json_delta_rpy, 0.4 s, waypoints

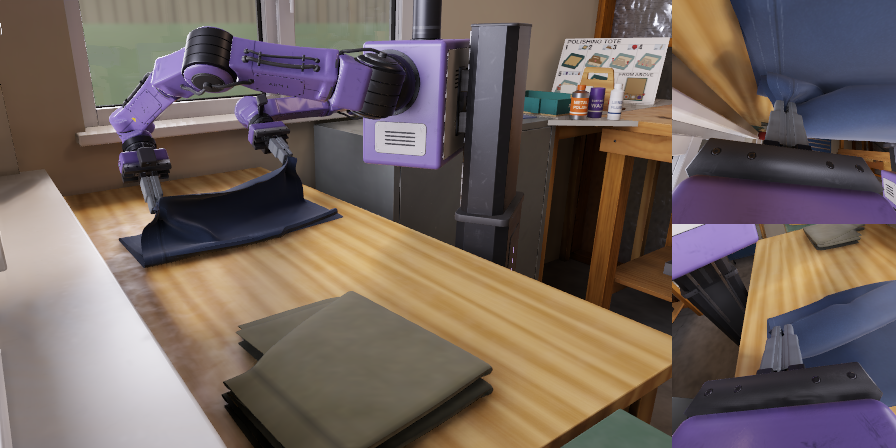R 386 54 910, -78 46 -42, 50 86 0, 4. L 489 400 867, -57 37 -74, -52 -85 -3, 4. Base. Camera -319 1185 1188, 42 -84 -33, -90 -44 -2

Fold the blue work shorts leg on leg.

{"right": {"position": {"x": 29.6, "y": -17.5, "z": -41.0}, "rotation": {"roll": -0.1, "pitch": -0.2, "yaw": 0.0}, "grip": 0.06}, "left": {"position": {"x": 16.6, "y": -9.3, "z": -21.6}, "rotation": {"roll": 1.1, "pitch": 1.8, "yaw": -0.1}, "grip": 0.00}}
